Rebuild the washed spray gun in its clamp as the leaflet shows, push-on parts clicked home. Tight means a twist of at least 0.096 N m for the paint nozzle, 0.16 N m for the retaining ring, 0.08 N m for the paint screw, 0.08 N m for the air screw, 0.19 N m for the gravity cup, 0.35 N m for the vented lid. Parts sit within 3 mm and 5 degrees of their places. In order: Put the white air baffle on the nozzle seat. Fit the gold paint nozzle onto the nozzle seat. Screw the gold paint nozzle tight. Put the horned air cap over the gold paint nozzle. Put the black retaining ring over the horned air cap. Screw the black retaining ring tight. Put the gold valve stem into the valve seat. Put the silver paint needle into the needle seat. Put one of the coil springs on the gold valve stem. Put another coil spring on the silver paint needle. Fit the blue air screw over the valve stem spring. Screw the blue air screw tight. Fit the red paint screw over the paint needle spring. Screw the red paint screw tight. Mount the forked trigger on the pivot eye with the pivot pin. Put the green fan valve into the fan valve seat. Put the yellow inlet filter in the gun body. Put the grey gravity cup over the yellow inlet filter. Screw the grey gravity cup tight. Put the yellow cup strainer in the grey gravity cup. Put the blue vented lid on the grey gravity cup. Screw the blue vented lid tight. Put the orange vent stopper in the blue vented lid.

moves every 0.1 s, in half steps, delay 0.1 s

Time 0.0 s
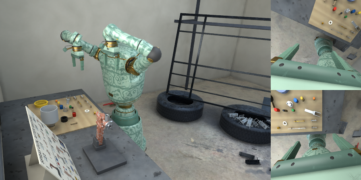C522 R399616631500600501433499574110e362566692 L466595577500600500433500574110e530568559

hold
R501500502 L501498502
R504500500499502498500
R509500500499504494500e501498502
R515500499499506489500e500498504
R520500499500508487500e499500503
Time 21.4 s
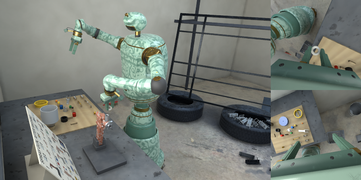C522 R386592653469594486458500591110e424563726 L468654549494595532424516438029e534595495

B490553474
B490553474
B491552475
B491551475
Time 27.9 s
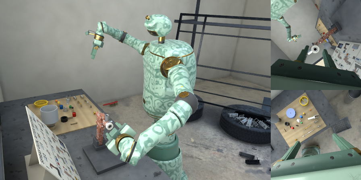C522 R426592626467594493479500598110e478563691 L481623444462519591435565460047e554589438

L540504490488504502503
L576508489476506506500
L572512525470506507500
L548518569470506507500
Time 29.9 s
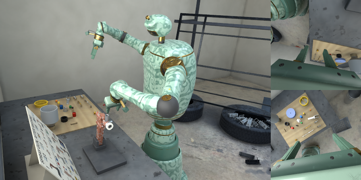C522 R426592626467594493479499598110e478563691 L472643526481586548410504457050e525597446

L454524588474516498500
L452524584474516498500
L450526581475518500500
L449528579476518497500
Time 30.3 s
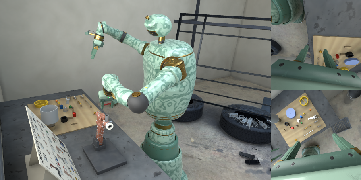C522 R426592626467594493479499598110e478563691 L461649544487594533405498469050e499598466

L447532576476518497500
L444534569476518497500
L444536557478518496500
L447538544478518493500
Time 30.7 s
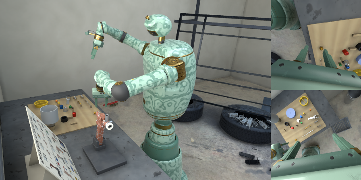C522 R426592626467594493479499598110e478563691 L449656561494599516402497483050e483595491

L457532525478518493500
L470524511479518495500
L484514504489512497500
L495504498497504499500
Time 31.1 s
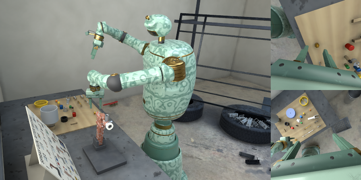C522 R426593627467594493479500598110e478563691 L441663566500600500400500496050e479593507

hold
hold
hold
hold
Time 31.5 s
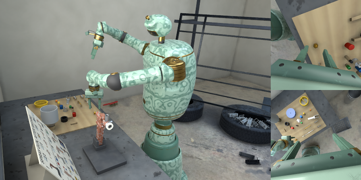C522 R426592626467594493479500598110e478563691 L440663566500600500400500497050e479593507

L502518499500500500481
L502534499
L500534500
L500528500
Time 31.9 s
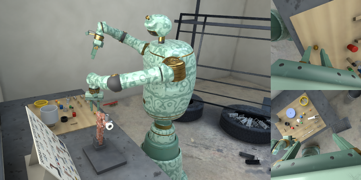C522 R426593626467594493479500598110e478563691 L440669566500600500400500497031e480597508

L502520499
L503514501
hold
hold
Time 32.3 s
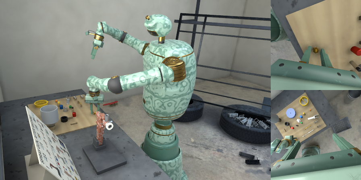C522 R426592626467594493479500598110e478563691 L440672566500600500400500496031e480599509

L500498500500500500469
hold
hold
hold
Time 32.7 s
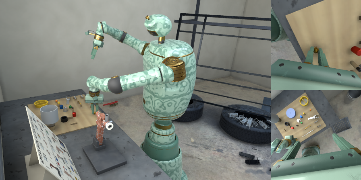C522 R426592626467594493479500598110e478563691 L440672566500600500400500496016e480599509

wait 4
L502498499
hold
hold
hold
L502492499
L502482499
L500470500
L500466500502492499500
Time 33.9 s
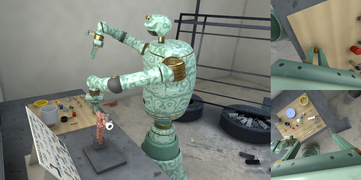C522 R426593626467594493479500598110e478563691 L440670566500600500400500497016e480596508

L500476500502454499500
L502492499500412500500
L502500499498396501500
L503500501498392501500e506526499
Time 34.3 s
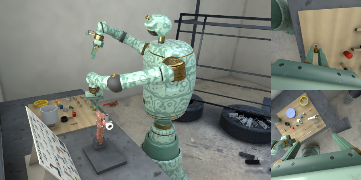C522 R426593626467594493479500598110e478563691 L440666566500600501411501454016e480597507

L503500501500392500500
L502500499500392500500
L502498499500392500500
L503500501498392501500
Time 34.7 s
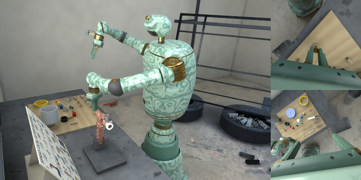C522 R426592626467594493479500598110e478563691 L440666565500600501474501403016e481603507

L501500502498392501500
L501500502500392500500e502504504
L500498500500392500500
L500498500500390500500e500498500
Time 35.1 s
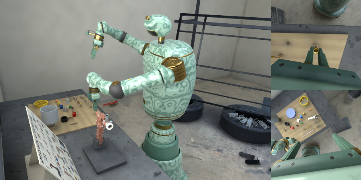C522 R426592626467594493479500598110e478563691 L440666566500600501553501415016e482605507

L502500499500392500500e497494499
L504494500499400498500
L526472507505430488500
L548452513514464479500
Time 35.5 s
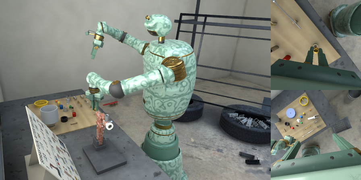C522 R426593626467594493479500598110e478563691 L441664566502600502597499476016e482605506

L558446512518478474500
L563448512519480472500
L562452510520482474500
L562456506520482474500
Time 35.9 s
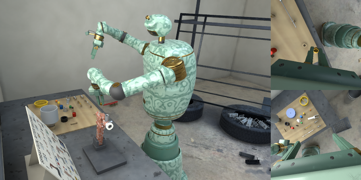C522 R426592626467594493479500598110e478563691 L454653568518597516598483493016e484606499

L562460501520482474500
L563464498521480475500
L562466494524480476500
L562468489523482474500
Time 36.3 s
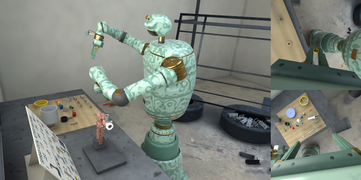C522 R426593626467594493479500598110e478563691 L467645568531589534594466504016e490613490

L560470484521482475500
L558472481522480477500
L556474473523478479500
L554474465523478479500
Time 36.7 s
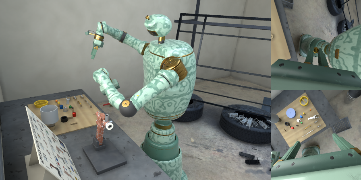C522 R426593626467594493479500598110e478563691 L480638564538576553585449511016e502623481

L550476458524478481500
L547480452524478481500
L545482444522478482500
L541482437522476482500
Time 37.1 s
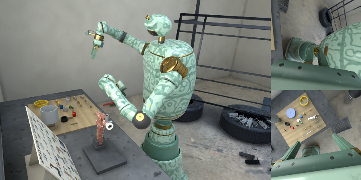C522 R426592626467594493479500598110e478563691 L490634554537560571574435516016e521631470

L539482429523474483500
L537484421521474484500
L533484412519474485500
L529484405520474487500
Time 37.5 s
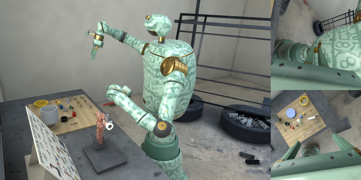C522 R426592626467594493479500598110e478563691 L498630538527544586562424519016e546631459

L527486402518474488500
L524486401518474486500e604460474
L521486398516474487500e592462485
L517486396514474488500e579464492
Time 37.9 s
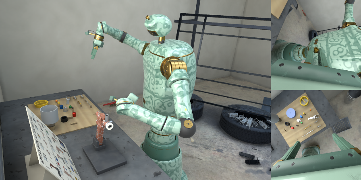C522 R426592626467594493479500598110e478563691 L503626517513530595549415520016e569622453

L516486394513474486500e566468497
L513486396513474486500
L510484395513474486500
L507482394513474486500
